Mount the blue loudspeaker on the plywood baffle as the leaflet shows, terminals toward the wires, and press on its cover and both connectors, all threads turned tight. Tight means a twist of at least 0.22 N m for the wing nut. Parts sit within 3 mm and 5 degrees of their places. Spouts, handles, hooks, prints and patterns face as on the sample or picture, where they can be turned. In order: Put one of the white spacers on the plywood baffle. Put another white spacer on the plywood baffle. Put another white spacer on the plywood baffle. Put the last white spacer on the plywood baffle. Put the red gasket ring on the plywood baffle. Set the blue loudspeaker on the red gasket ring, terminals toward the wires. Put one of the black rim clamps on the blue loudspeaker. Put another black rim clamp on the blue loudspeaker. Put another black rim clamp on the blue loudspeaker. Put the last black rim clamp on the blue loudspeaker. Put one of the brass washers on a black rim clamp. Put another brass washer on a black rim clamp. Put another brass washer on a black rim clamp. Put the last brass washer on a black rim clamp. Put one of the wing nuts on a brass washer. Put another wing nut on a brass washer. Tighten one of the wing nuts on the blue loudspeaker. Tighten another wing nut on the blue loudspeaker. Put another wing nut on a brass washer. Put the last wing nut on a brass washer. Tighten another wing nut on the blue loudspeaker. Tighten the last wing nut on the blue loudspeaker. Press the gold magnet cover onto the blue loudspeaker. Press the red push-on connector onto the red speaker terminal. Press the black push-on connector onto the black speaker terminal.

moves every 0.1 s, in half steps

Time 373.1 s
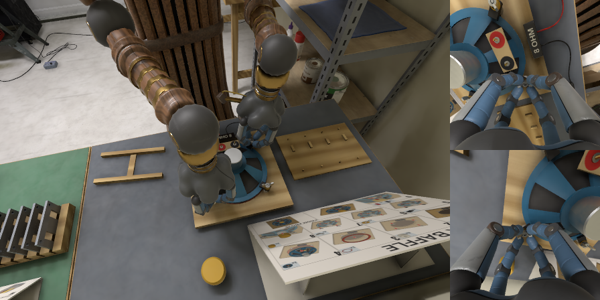C556 R486639305501600500592499460017t500482679i519500679m500518679r481501679e425567391 L516639354487599497445495584018t500518679i518500679m501481679r482500679e518572460

R499500502500590500500i499502499 L499498502489590497500
R499498502500590500500r501497500 L499500502489590497500
R499498502500592500500 L499500502489590497500m500502499
R499498502500592500500 L500498500489590497500
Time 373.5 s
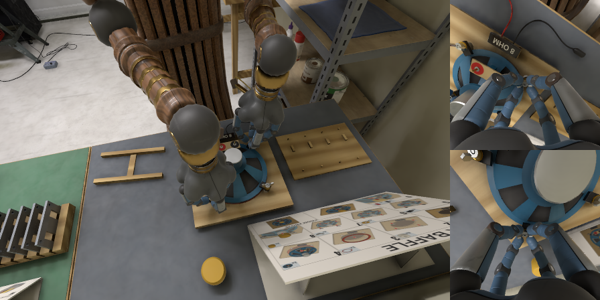C556 R486639305500600500543500410017t500482679i519501679m500518679r482500679e426567391 L516639353487599497512505599017t500518679i518500679m501481679r482500679e518572460

R499498502500590500500 L499498502489590497500
R499498502500590500500 L499498502489590497500
R499498502500592500500 L499498502488590498500m500502499
R499498502500592500500i498501499 L499498502489590497500
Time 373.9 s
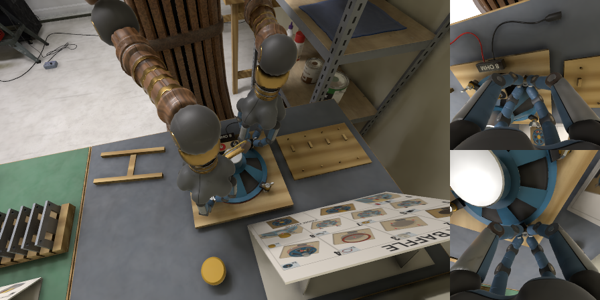C556 R486639305500600500474500403017t500482679i519501679m500518679r482500679e427567392 L516639353487599497573512567017t500518679i518500679m500481679r482500679e518572460

R499498502500590500500 L499500502489590497500
R499498502498590499500 L499500502489592497500
R499498502498590499500i498500499 L499498502489592497500m501502499
R499498504500592500500r501499499 L499498502489590497500m501502499
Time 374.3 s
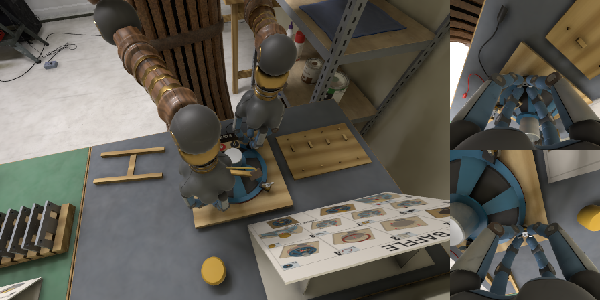C556 R486639305500600500418500443017t500482679i519500679m500518679r482499679e428567393 L516639353488599497599513502017t500518679i518500679m499482679r482500679e518572460

R499498502500592500500 L499498502489590497500m501502499
R499498502500590500500 L499500502489590497500m502502499
R499488502500566500500 L499488502492566498500m502502499
R499464502500514500500i497501499 L499464502498514499500m502502499
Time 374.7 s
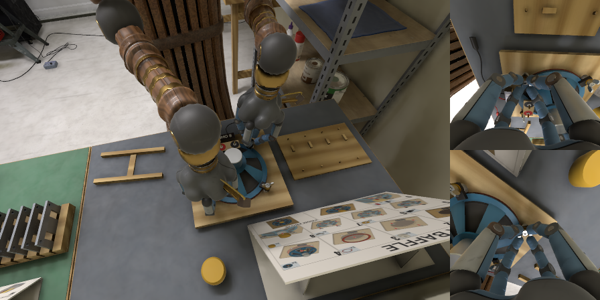C556 R486637305500600501400500494017t500482679i519499679m500518679r482500679e430567393 L516637353488599497586509450017t500518679i518500679m500482679r482500679e518572460

R499456502500466500500 L499456502504466501500
R499474504500432500500i499501500r500500499 L499476502508430502500m500500499
R499494502500412500500i501500500r500501500 L499494502511412503500t500501501m499499501
R499500502500406500500 L499500502511408503500m499498501
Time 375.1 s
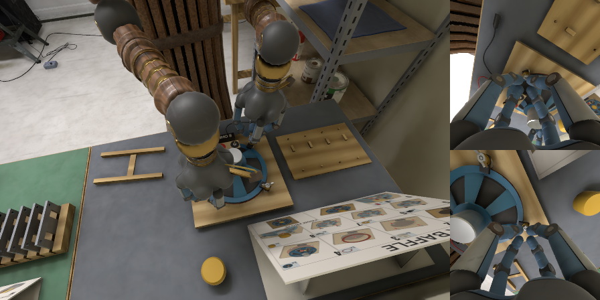C556 R486632305500600500418500443017t500482679i517501678m500518679r482499678e429567393 L516632354488599497599513503016t500518679i518500679m501483678r482500679e518572459

R498500499500408500500r499501501 L500500500511408503500t500501500
R499498502500408500500 L499500502511410503500
R499498502500408500500 L499498502511410503500
R499498502500408500500i501500501 L499498502511408503500
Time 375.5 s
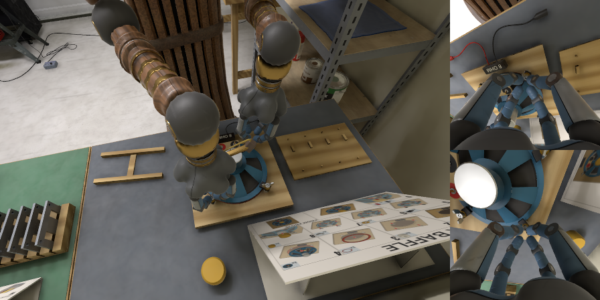C556 R486632305500600500476500403017t500482679i518500678m500518679r482500679e427567392 L516632353487599497573511568017t500519679i518500679m500482679r482500679e518572459

R499498502500408500500 L499498502511408503500
R499498502500408500500 L499498502511408503500
R499500502500408500500 L499498502512408502500
R499500502500408500500 L499500502512410502500
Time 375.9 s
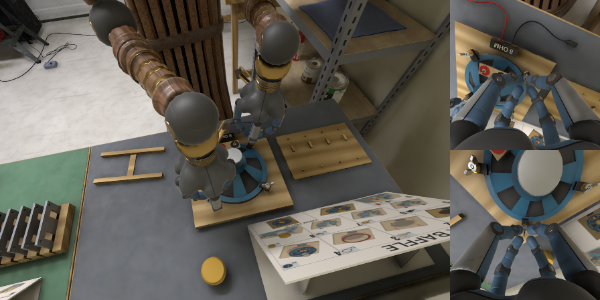C556 R486633305500600500546500411017t500482679i519500679m500518679r482500679e426567391 L516632353488599497510504599017t500519679i518500679m500482679r482500679e519572459

R499498502500408500500 L499500502511410503500
R499498502500408500500 L499498502511408503500
R499498502500406500500 L499498502511408503500
R499498502500408500500 L499498502511408503500
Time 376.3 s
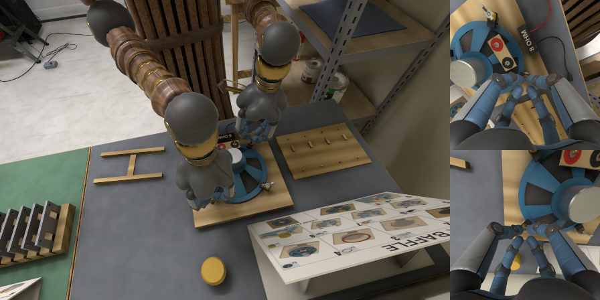C556 R486632305501600500593499464017t500482679i519500679m500518679r482500679e425567391 L516632353487599497442495582017t500519679i518500679m500482679r482500679e519572459

R499498502500408500500 L499500502511408503500
R499498502500408500500 L499500502510408503500
R499498502500408500500 L499498502510410503500
R499498502500408500500 L499498502511410503500
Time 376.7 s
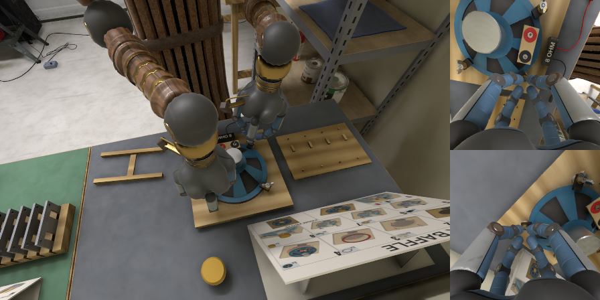C556 R486632305500600501594499534017t500482679i519500679m500518679r482500679e424566389 L516632353487599497404488524017t500519679i518500679m500482679r482500679e519572460

R499498502500408500500 L499498502511408503500
R499498502498408499500 L499498502512408502500
R499498502498408499500 L499498502512408502500
R499498502500408500500 L499500502511408503500
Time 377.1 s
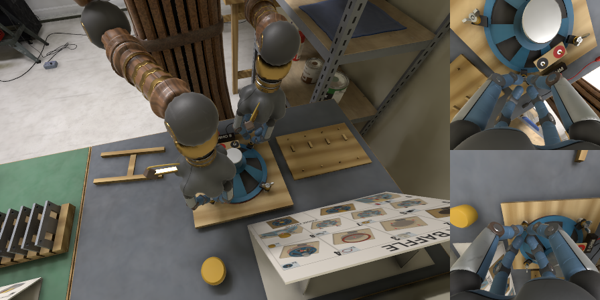C556 R486632305500600500549500587017t500482679i519500679m500518679r482500679e422566389 L516632353487599497412487453017t500519679i518500679m500482679r482500679e519572459

R499498502500408500500 L499500502510408503500
R499498502500408500500 L499498502510410503500
R499498502500414500500 L499498502510416503500
R499498502500446500500 L499498502508448502500
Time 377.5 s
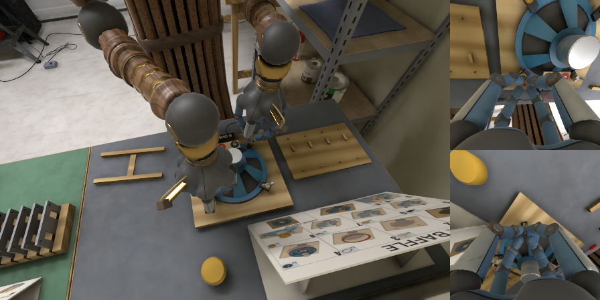C556 R486632305500600501485499599017t500482679i519500679m500518679r482500679e421566387 L516632353487599497459492409017t500519679i518500679m500482679r482500679e518572460

hold
L499500502500498500500
hold
hold
hold
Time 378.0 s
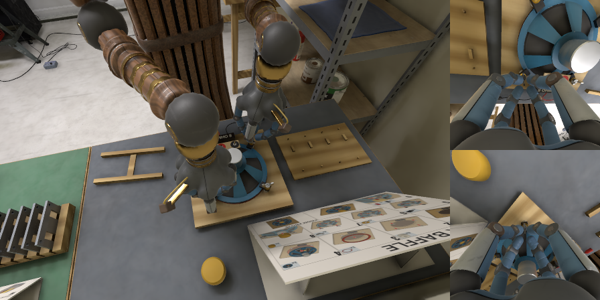C556 R486632305500600501482499598017t500482679i519500679m500518679r482500679e421566387 L515632353487599497462492408017t500519679i518500679m500482679r482500679e519572459

hold
R501524502500492500500 L499524502500498500500
R501546502 L499544502500504500500
R499534502498526499500 L501532502494538498500
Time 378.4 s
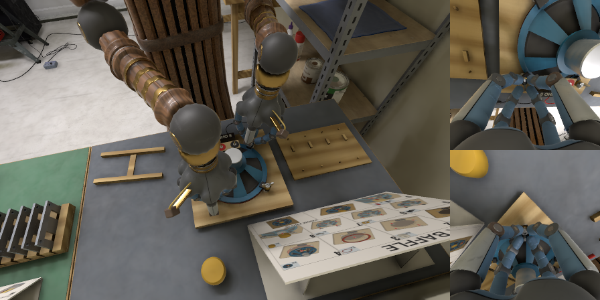C556 R486639305500600501482499598017t500482679i519500679m500518679r482500679e421566387 L515638353487599497457492410017t500519679i518500679m500482679r482500679e519572459

R500508500498566499500 L502508501489572497500
R499498502500582500500 L499500504489588497500
R499498502500586500500 L499498504489590497500
R499498502500586500500t500501500m499499500 L499498502489590497500i499501499r501498499
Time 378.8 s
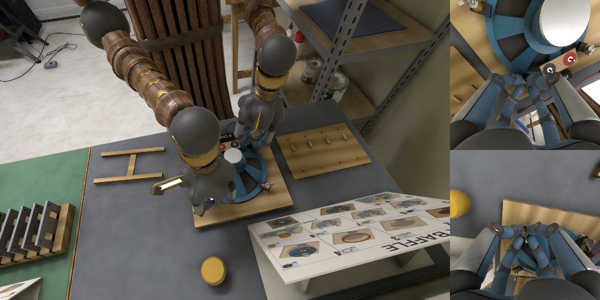C556 R486639305500600501543499590019t500481679i519500679m501519679r482500679e422566388 L515639353488599497410487457017t500519679i519499680m500482679r481502679e518572460

R499498502498584499500 L499498502488592498500i499502499
R499498502498584499500 L499498502488592498500r501497499
R499498504500586500500 L501498502489590497500i498502499
R499498504500586500500m498499499 L499500502489590497500
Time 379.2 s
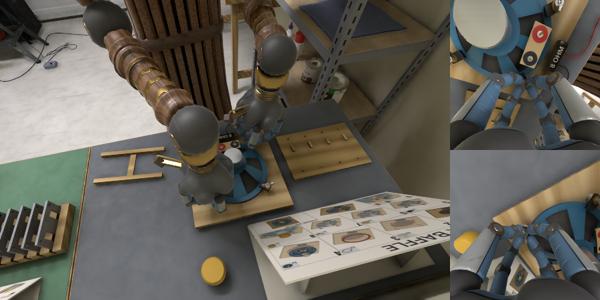C556 R486639305501600500590499544018t500481679i519500679m501519679r482500679e423567389 L516639354487599497404489527017t500519679i519500679m500482679r482501678e518572460

R499498502500586500500 L500500500489590497500
R501498502500584500500 L500498500489590497500
R499498502500584500500 L499498502488590498500i498502499
R499498502500586500500 L499498502488592498500r500497500
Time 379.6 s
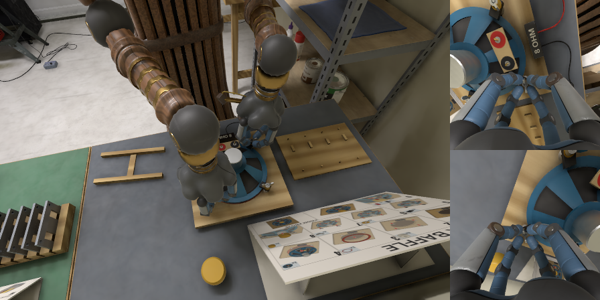C556 R486639305500600500598499480018t500481679i519500679m500519679r482500679e424567390 L515639353487599497445495583017t500519679i519500679m500482679r482500679e518572460

R499498502500586500500t500502499m499498499 L499498502489592497500
R499498502500584500500 L499498502489590497500
R499498502500584500500 L499498502489590497500
R499498502500586500500 L499498502489590497500
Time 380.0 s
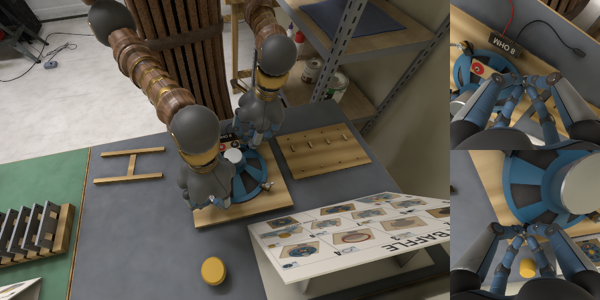C556 R486639305500600500565500424018t500482679i519500679m500519679r482500679e425567391 L515639353487599497512505599017t500519679i519500679m500482679r481499679e518572460

R499498502500586500500m499498500 L499500502489590497500i498501498
R499498502500586500500 L499500502489590497500
R499498502500584500500 L499498502489590497500i498501499r501499500
R499498502500584500500m499498499 L500498500489592497500
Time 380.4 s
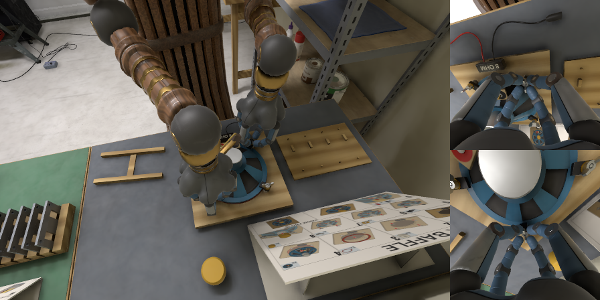C556 R486639305500600500505500400018t500482679i519500679m500518679r482500679e427567391 L515639353487599497573511567017t500519679i518500678m500482679r481499679e518572460

R499498502498586499500 L500498500489592497500
R501498502498586499500t500502499 L499498502489590497500
R499498502500584500500 L501498502489590497500i498501500
R499498502500584500500 L501500502489590497500r502499500
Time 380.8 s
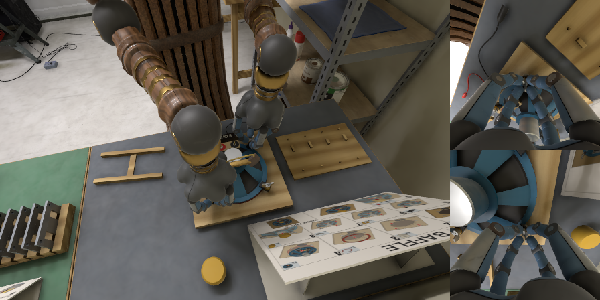C556 R486639305499600500442500418017t500482679i519500679m500518679r482500679e428567392 L516639353488599497599512503017t500519679i518500679m500482679r481499679e518572460

R499498502500586500500 L499500502488590498500
R499498502500586500500 L499500502488590498500r502500499
R499498502498586499500 L499488502490566497500
R499498502498590499500 L499466502498516499500
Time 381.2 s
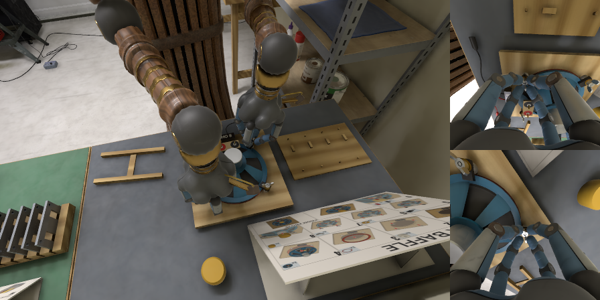C556 R486639305500600500404499473017t500482679i519500679m500518679r482500679e429567393 L516637353487599497586509450017t500519679i518500679m500482679r482500679e518572460

R499490502500572500500 L499458502504470501500
R499470502500522500500 L499474502508434500500i500501499
R499456502500476500500 L499494502512414502500i501499500r499501500
R499470502500440500500t500500499m499499499 L499498502511408503500
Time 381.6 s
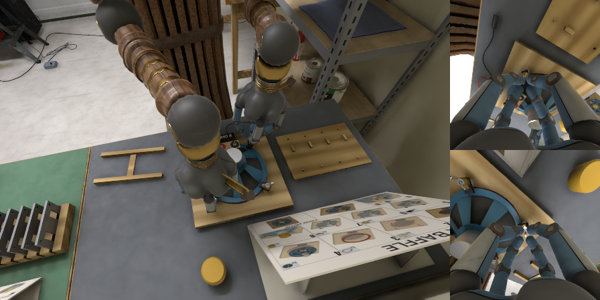C556 R486633305500600500402500479014t500483678i519500679m499517678r482500679e430567393 L516632353488599497599512501017t500519679i517501678m500482679r483500679e519572459

R499490502500418500500t500499501m500501500 L499498502511408503500
R499498502500408500500 L499500502511410503500
R499500502500408500500t500499501m501501501 L499500502511410503500
R499500502500408500500 L499498502511408503500
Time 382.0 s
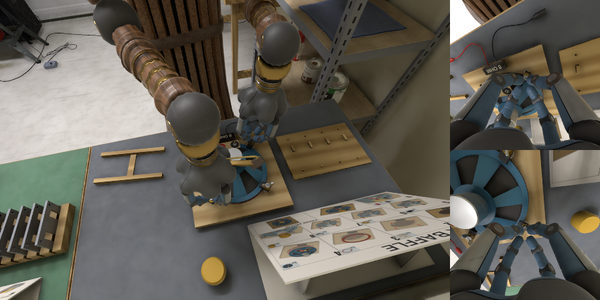C556 R486633305500600500439500421017t500482679i519500679m500518679r482500679e428567393 L516632353487599497574511566017t500519679i518500678m500482679r482500679e519572459

R498500501500408500500 L499498502511408503500
R499498502500408500500 L499498502511408503500
R499498502500408500500 L499500502512408502500
R499498502500408500500 L499500502512408502500
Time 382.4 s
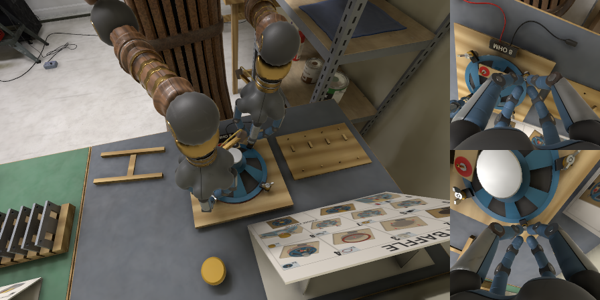C556 R486633305500600499506499400017t500482679i519500679m500518679r482500679e427567392 L516632353488599497511504599017t500519679i518500678m500482679r482500679e519572459

R499498502500408500500 L499498502511410503500
R499498502500408500500 L499498502511410503500
R499500502499408502500 L499498502511408503500
R499500502499408502500 L499498502511408503500
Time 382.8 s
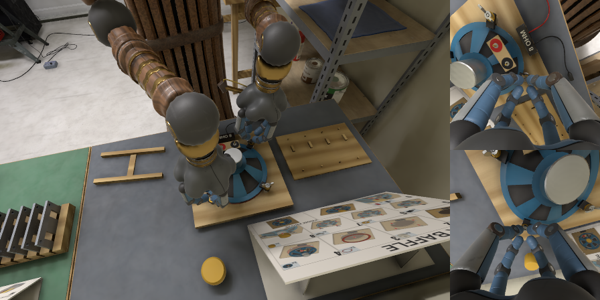C556 R486633305500600499570500429017t500482679i519500679m500518679r482500679e426567391 L516632353487599497444495583017t500519679i518500678m500482679r482500679e519572459

R499498502500406500500 L499498502510408503500
R499498502500406500500 L499500502510408501500
R499498502500408500500 L499500502511410503500
R499498502500408500500 L499498502511410503500
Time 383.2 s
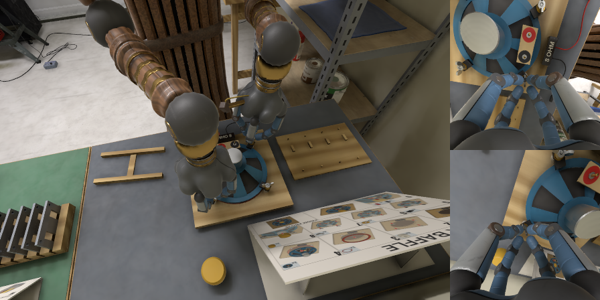C556 R486633305501600500600499494017t500482679i519500679m500518679r482500679e424567390 L516632353487599497404488525017t500519679i518500678m500482679r482500679e519572459

R499498502500408500500 L499498502511408503500
R499498502500408500500 L499498502511408503500
R499498502500408500500 L499498502511408503500
R499498502500408500500 L499498502512408502500
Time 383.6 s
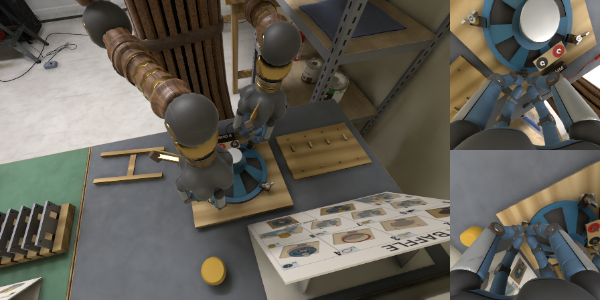C556 R486633305501600500579499561017t500482679i519500679m500518679r482500679e423566389 L516632353487599497412487455017t500519679i518500678m500482679r482500679e519572459

R499498502500408500500 L499500502512408502500
R499498502500408500500 L499500502510410503500
R499498502500408500500 L499498502510414503500
R499498502500406500500 L499498502508444502500
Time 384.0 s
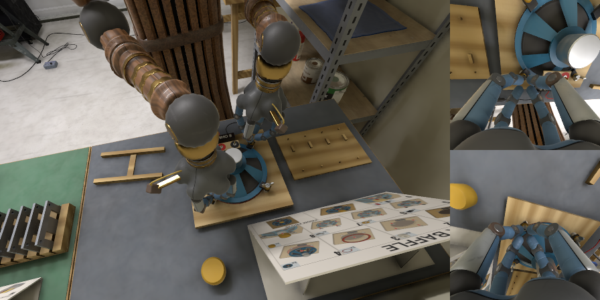C556 R486633305500600501519499598017t500482679i519500679m500518679r482500679e422566388 L516632353487599497458492410017t500519679i518500678m500482679r482500679e519572460

R499498502500408500500 L499498502502480501500
R499498502500438500500
R499498502498476499500
hold
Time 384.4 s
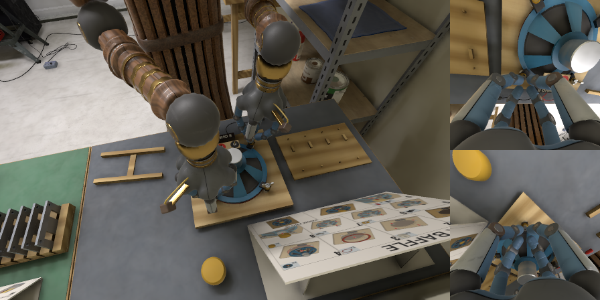C556 R486633305500600500482500598017t500482679i519500679m500518679r482500679e421566387 L516632353487599497462492408017t500519679i518500678m500482679r482500679e518572460

hold
hold
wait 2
R499524502 L499526502
R499544502500506500500 L500548500500506500500
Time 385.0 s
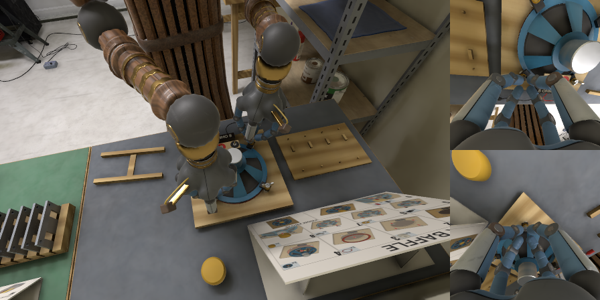C556 R486635305500600500482500598017t500482679i519500679m500518679r482500679e421566387 L516635353487599497461492408017t500519679i518500678m500482679r482500679e518572460

R499532502500540500500 L499534502496538499500
R499508502500574500500 L499508502490574497500
R499500504500588500500 L499498502487588496500
R499498504498592499500 L499498502486590498500
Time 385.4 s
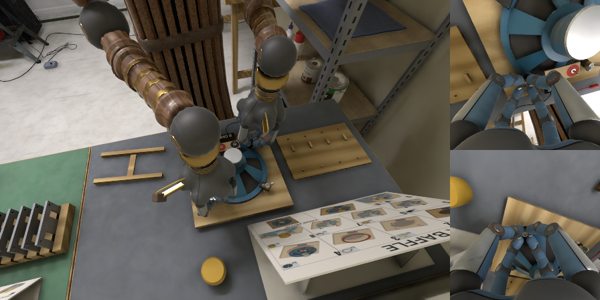C556 R486639305500600501529499596017t500482679i519499679m500518679r481501679e422566388 L515639353487599497424488436018t500519679i518500678m499481679r482500679e518572460

R499498502498592499500r501499500 L499500502488590498500t500499500
R499498502500590500500 L499500502489590497500
R499498502500590500500i499502499 L499498502489590497500m502501499
R499500502500592500500r502498499 L499498502489590497500
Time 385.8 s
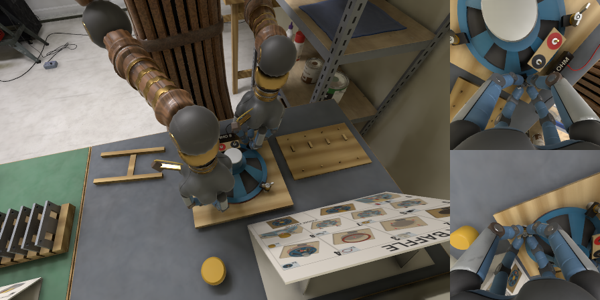C556 R486639305500600500584500554017t500482679i519499679m500518679r481501680e423567389 L515639353487599497401487501018t500519679i518500678m499481679r482500679e518572460

R499500502500592500500i499502499 L499498502489590497500
R499498502500590500500i499502499 L499500502489592497500
R499498502500590500500r502498499 L502500501488592498500m503502499
R499498502500592500500 L502498501488590498500t500499500m503502500
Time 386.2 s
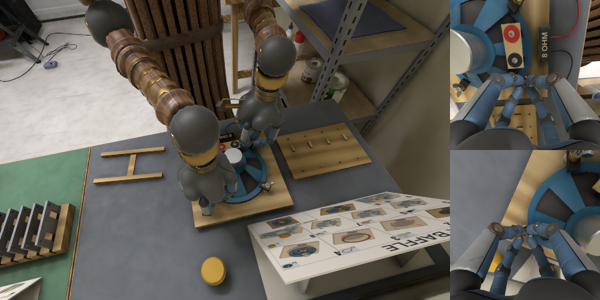C556 R486639305500600500599500486017t500482679i519499679m500518679r481500679e424567390 L515639353487599497426492567018t500519679i518500678m500481679r482500679e518572460

R499498502500592500500i498502500 L499498502489590497500
R499498502500590500500 L499498502489590497500t500498499
R499498502500590500500 L499498502489590497500
R499498502500592500500 L499500502489590497500m501502499
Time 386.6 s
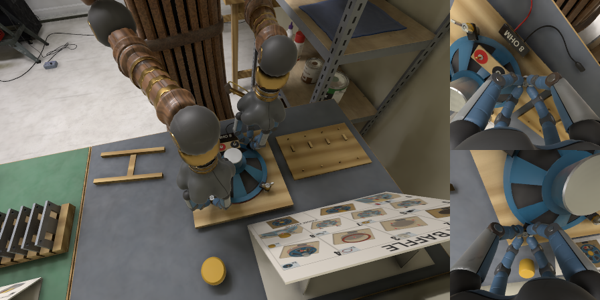C556 R486639305500600500566500425017t500482679i518500679m500518679r481500679e426567391 L516639353487599497486501599017t500518679i518500678m501481679r482500679e518572460

R499498502500592500500 L499500502489590497500
R499498502500590500500 L499498502489590497500m500502499
R499498502498590499500i499502499r502498499 L499498502489590497500
R499498502498592499500r502498498 L499498502489590497500
